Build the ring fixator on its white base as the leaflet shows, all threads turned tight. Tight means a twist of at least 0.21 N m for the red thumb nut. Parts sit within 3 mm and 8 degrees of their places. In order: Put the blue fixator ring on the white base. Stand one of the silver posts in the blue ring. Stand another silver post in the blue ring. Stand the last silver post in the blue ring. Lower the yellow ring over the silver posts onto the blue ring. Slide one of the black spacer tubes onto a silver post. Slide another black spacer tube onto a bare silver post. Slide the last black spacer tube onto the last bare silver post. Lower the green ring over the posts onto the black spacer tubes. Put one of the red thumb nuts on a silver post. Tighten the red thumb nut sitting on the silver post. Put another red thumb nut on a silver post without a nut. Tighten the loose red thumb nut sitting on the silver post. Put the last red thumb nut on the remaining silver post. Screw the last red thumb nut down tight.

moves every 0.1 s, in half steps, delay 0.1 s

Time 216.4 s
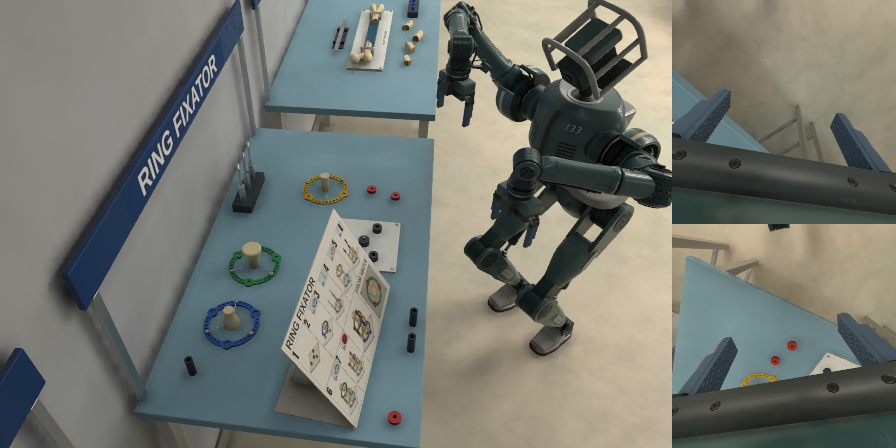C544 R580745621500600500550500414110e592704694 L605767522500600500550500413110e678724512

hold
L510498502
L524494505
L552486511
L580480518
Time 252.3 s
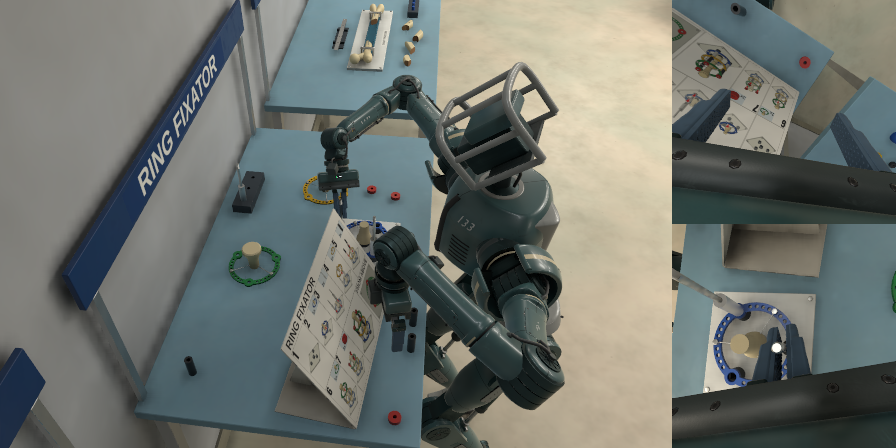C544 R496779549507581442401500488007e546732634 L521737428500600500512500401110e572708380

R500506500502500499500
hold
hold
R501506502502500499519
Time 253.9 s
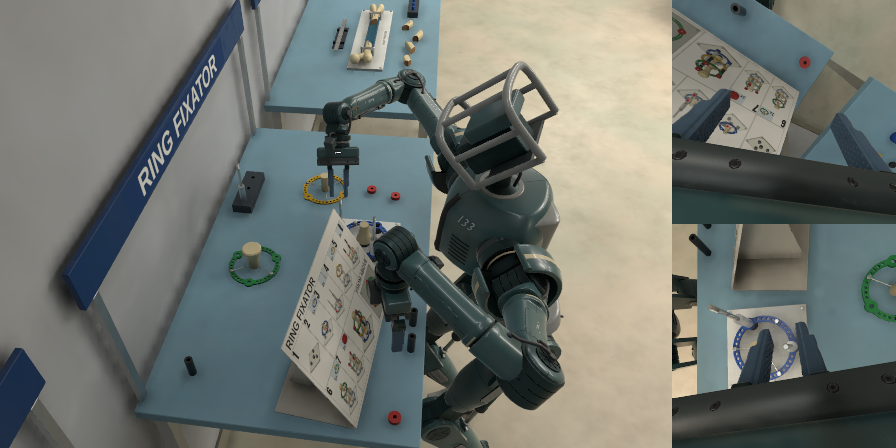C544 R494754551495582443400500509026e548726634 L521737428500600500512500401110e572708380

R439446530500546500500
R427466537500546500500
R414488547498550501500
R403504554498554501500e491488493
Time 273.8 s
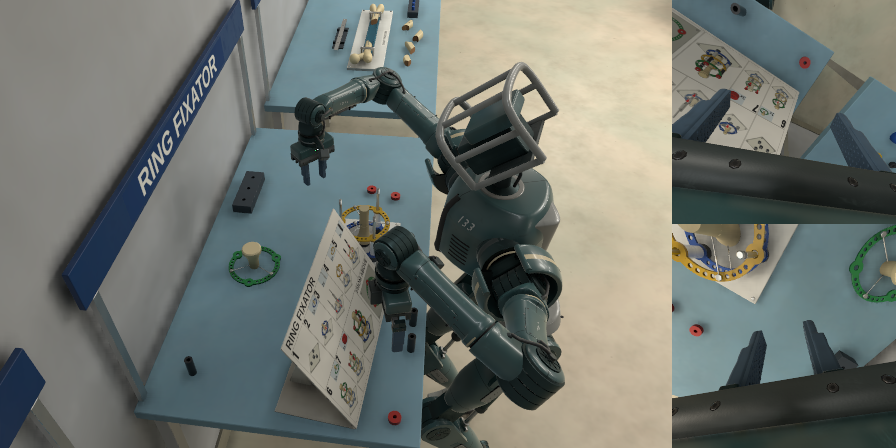C544 R472760568501600499420500440042e526718619 L520737428500600500512500401110e572708380

R472510512
R489504505
hold
hold
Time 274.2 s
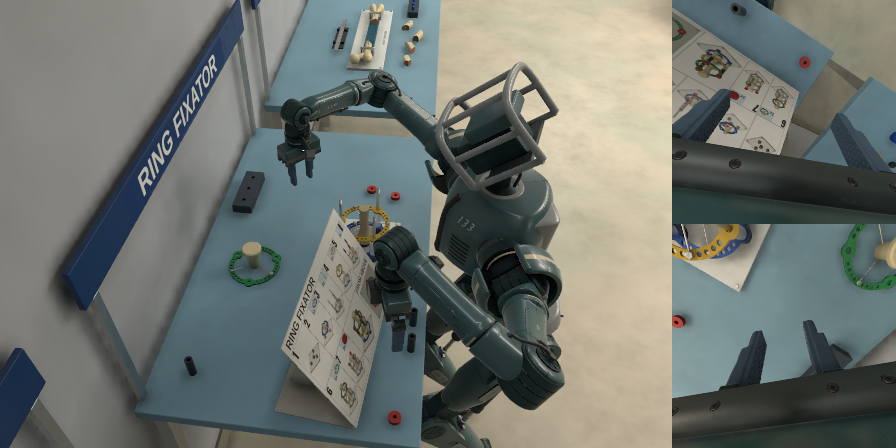C544 R469761570500600500420500440042e525719618 L520737428500600500512500401110e572708380

hold
B499501498
B497505490
B494510479
B492516467
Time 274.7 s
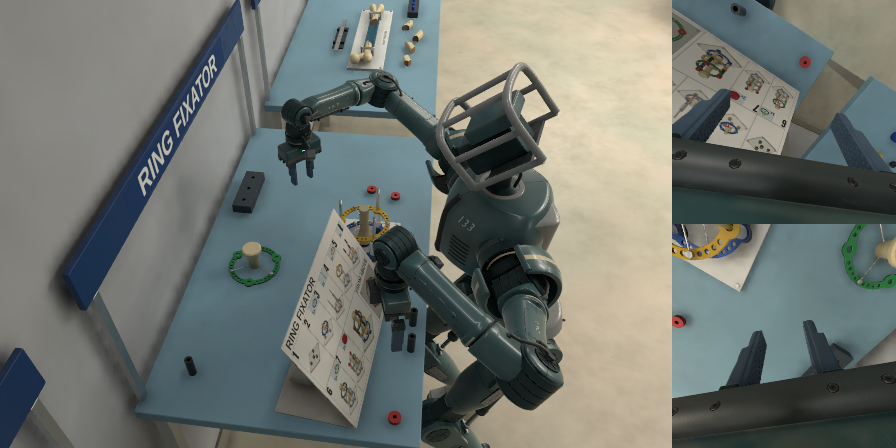C544 R471761571500600500419500442042e530719619 L520737428501600500510500400110e569708379

B489521457
B487526448
B486530440
B485534433
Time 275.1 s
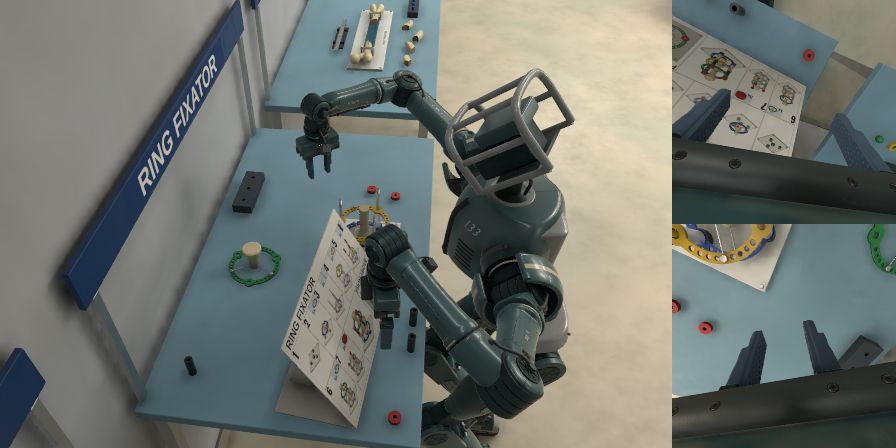C544 R489761579500600500411500455042e553719617 L515737430500600500494500400110e557708374

B483536429
B482538426
B482538423
B483538423
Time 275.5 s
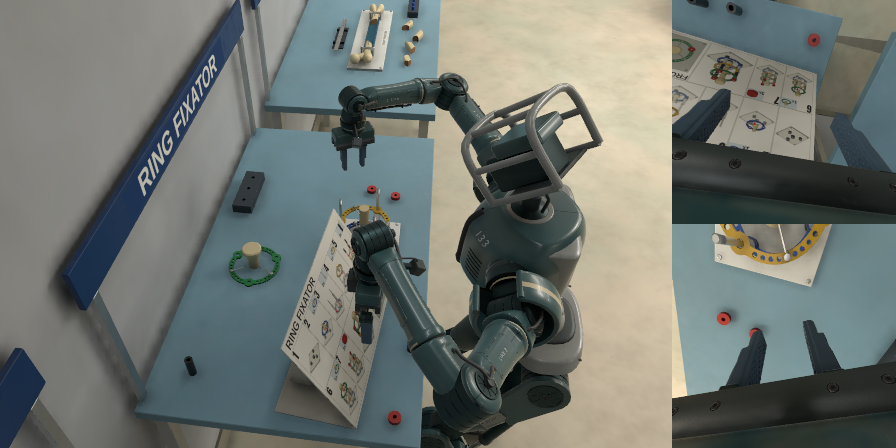C544 R516761585499600500403499476042e587719608 L509737434500600500472500404110e537708370

B483537426
B483536429
B484533434
B486529442
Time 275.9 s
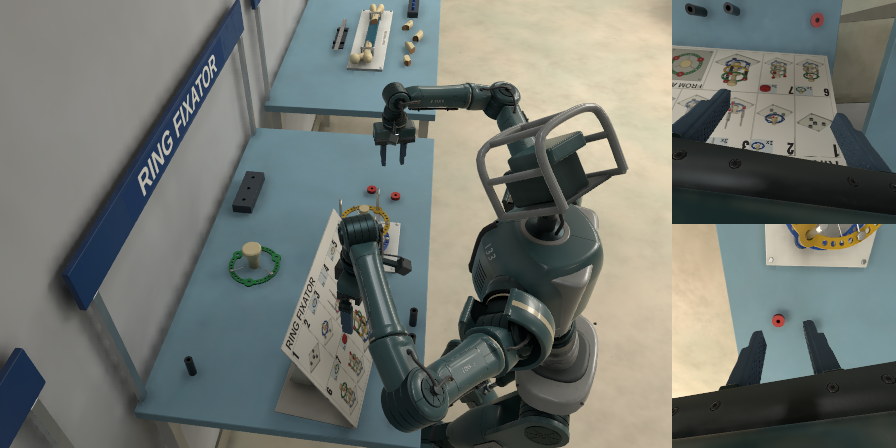C544 R542761585499600500400499497042e616719593 L503737439500600500453500412110e518708371

B488525450
B490520459
B493515469
B495510480
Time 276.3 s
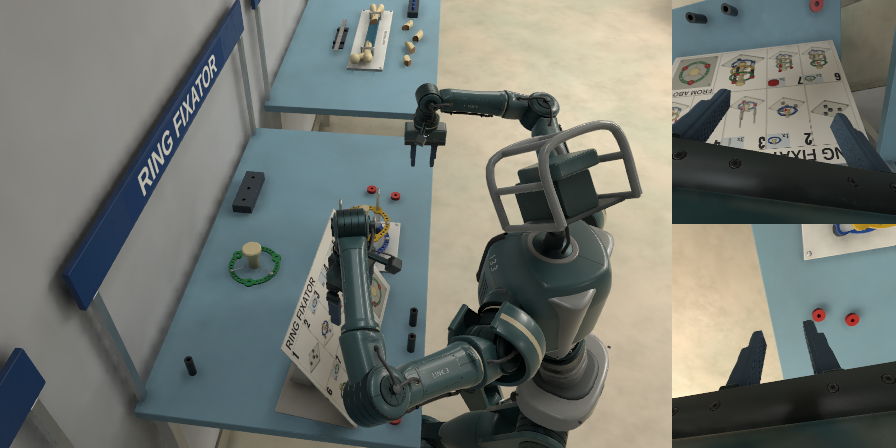C544 R557761583499600500400499509042e632719581 L501737442500600500443500418110e506708373

B498504491
hold
hold
hold
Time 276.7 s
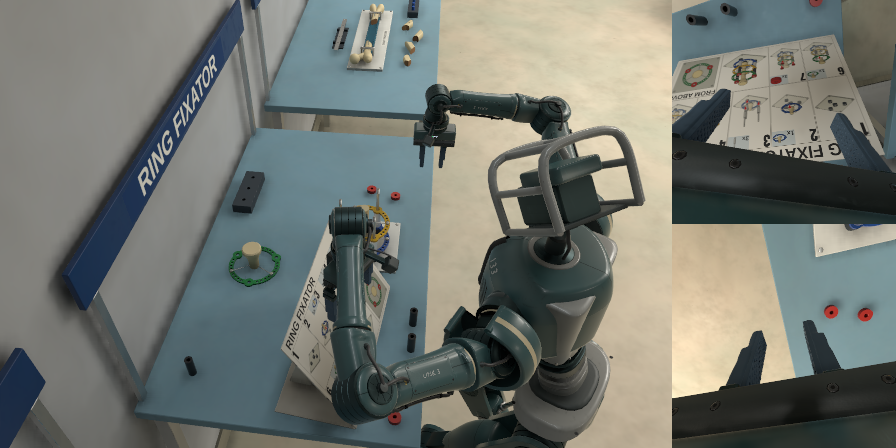C544 R560761583500600500401500511042e634719579 L500737444500600500440500420110e505708374

hold
R511504500 L494490499
R524512504 L482480501500500500460
R546526509 L455478502500498500460
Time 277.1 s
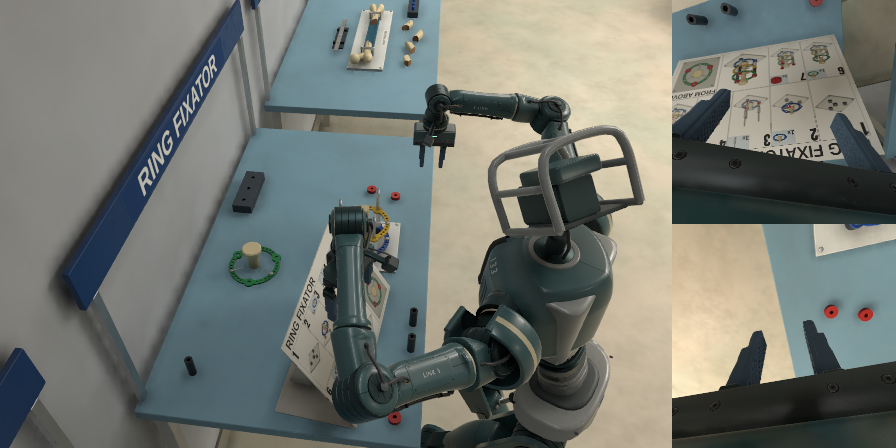C544 R561761582500600500401500511042e637720580 L499735443500600500441500420109e505708374

R561538511 L428484501502496501460
R565548511 L405494502503490503460
R559552511 L394504501505482504460e490500517
R538544508 L389512503507474505462e490500517
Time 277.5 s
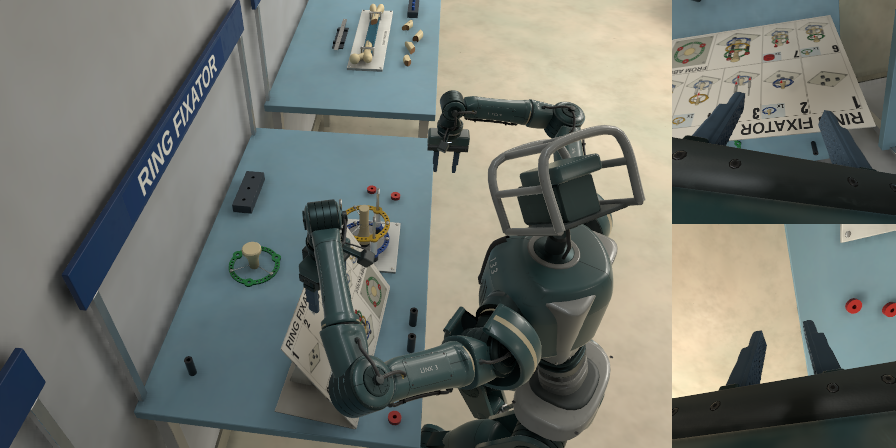C544 R575771585499600500401499511042e650726579 L481733444500600502447501415068e503708378

R518532504 L389516503509468504500e487504519
R504516500 L390524506513462506500e487506519
L390532506515454506500
L393538510517446505500
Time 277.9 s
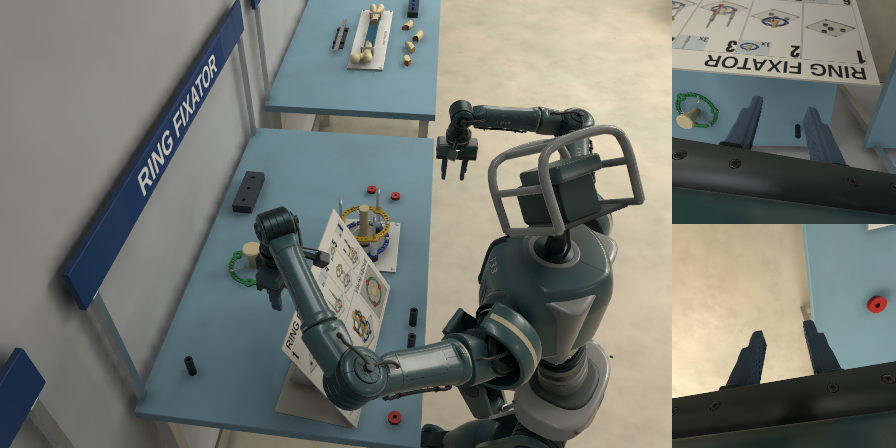C544 R577776585499600500401499511042e652728579 L460737445496600508467507406039e500709382

L396546513521438503500
L400554515526432501500
L404558514531426499500
L408562516536418494500
